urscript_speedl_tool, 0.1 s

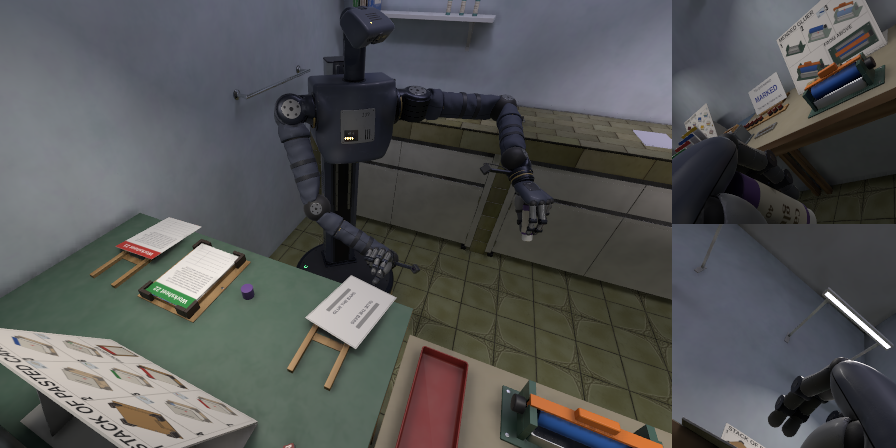R 120 679 635, -43 -2 -90, 0 -100 2, 22, tips 15 28 124, 23 65 126, 7 65 126, -10 40 66, -21 39 59. L 550 564 711, 4 90 -43, -9 44 90, 23, tips 15 -28 124, 24 -66 125, 6 -67 125, -10 -43 56, -22 -42 51. Base. Camera 1506, 0 61 79, 100 -1 0

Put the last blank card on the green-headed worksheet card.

speedl(in_tool([0.003, -0.005, 0.098, 0.00, -0.02, 0.01]), a=5) # right
rq_move(195) # right
set_thumb([0.000, 0.000, 0.000]) # right
set_index([0.000, 0.000, 0.000]) # right
set_middle([0.000, 0.000, 0.000]) # right
set_ring([0.000, 0.000, 0.000]) # right
set_little([0.000, 0.000, 0.000]) # right
speedl(in_tool([0.000, 0.000, 0.000, 0.00, 0.00, 0.00]), a=5) # left
rq_move(232) # left
set_thumb([0.000, 0.000, 0.000]) # left
set_index([0.000, 0.000, 0.000]) # left
set_middle([0.000, 0.000, 0.000]) # left
set_ring([0.000, 0.000, 0.000]) # left
set_little([0.000, 0.000, 0.000]) # left
set_base([0.000, 0.000, 0.00])
